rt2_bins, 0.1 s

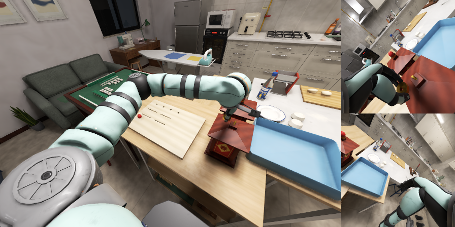R 379 -323 427, -1 0 -100, 92 -40 -1, 81, tips 13 -10 103, 18 89 104, 3 90 105. L 529 43 259, 0 0 -100, -100 5 0, 25, tips 13 -17 104, 18 -55 105, 3 -55 105. Base. Head 33 38. Camera 123 46 610, 59 43 -68, 54 -84 -6

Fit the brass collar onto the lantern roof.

0 128 128 128 128 128 128 0 128 128 128 128 128 128 128 128 128 131 119 128 129 128 129 222 128 128 128 128 128 128 128 128 128 128 128 128 128 128
